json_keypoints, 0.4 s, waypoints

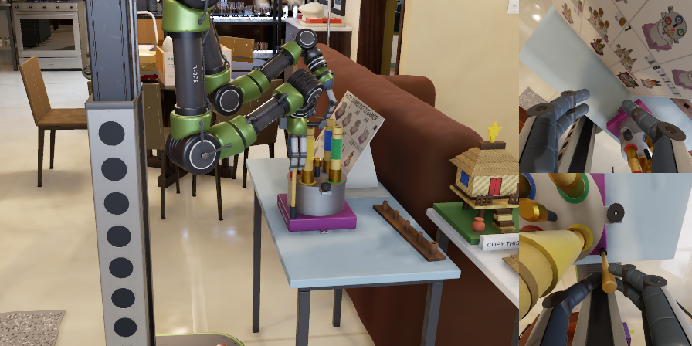R 354 -10 958, -1 -7 -100, 10 -99 7, 8, tips 0 -12 145, 12 12 146, -12 13 146. L 490 359 1010, 0 1 -100, 70 -72 -1, 45, tips 0 32 146, 12 -30 147, -12 -31 147. Base. Camera 103 -1559 1501, 9 94 -34, 100 -9 1
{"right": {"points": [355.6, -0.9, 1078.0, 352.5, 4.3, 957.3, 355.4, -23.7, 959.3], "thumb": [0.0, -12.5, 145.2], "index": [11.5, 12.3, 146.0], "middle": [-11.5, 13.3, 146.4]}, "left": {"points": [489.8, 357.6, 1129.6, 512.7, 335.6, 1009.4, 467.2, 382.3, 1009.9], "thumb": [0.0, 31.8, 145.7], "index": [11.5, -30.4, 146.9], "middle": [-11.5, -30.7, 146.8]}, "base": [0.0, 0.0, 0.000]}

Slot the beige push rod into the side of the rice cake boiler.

{"right": {"points": [355.5, -0.7, 1066.0, 352.9, 0.6, 945.6, 355.0, -19.3, 947.0], "thumb": [0.0, -6.3, 142.8], "index": [11.5, 8.8, 144.6], "middle": [-11.5, 7.7, 144.3]}, "left": {"points": [489.9, 357.5, 1129.7, 512.8, 335.4, 1009.4, 467.2, 382.3, 1009.9], "thumb": [0.0, 31.7, 145.8], "index": [11.5, -29.9, 146.9], "middle": [-11.5, -31.5, 146.7]}, "base": [0.0, -0.1, 0.000]}
